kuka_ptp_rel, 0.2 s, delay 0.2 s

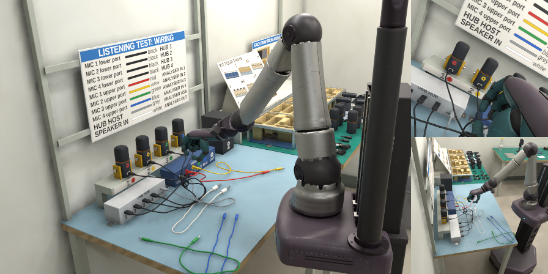R joints 57 17 17 127 -57 -28 44, 480 -210 170, 39 6 -92, 88 -31 35, 6, tips 18 32 107, 18 62 108, 6 43 74, -10 40 66, -21 39 60. Torso joints 625. Base. Camera 62 1009 729, 26 -90 -35, -96 -27 -4

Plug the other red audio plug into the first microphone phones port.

PTP_REL {A1 1.65, A2 2.56, A3 -2.85, A4 -6.35, A5 -17.86, A6 -10.09, A7 6.97}
GRIP(5.7)
